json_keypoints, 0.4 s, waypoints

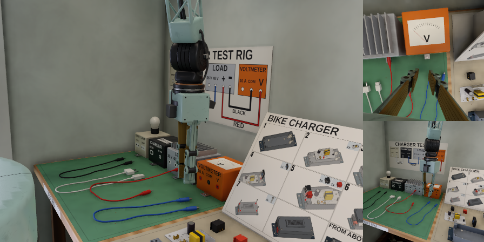R 400 -609 77, 1 -1 -100, -98 22 -2, 36. Camera -359 -100 398, 83 -53 -18, -54 -84 2
{"arm": {"points": [397.8, -608.4, 197.0, 426.9, -615.5, 77.5, 372.2, -603.2, 76.6]}}

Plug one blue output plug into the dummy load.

{"arm": {"points": [373.3, -599.8, 193.2, 399.9, -607.0, 73.1, 345.7, -592.8, 73.4]}}
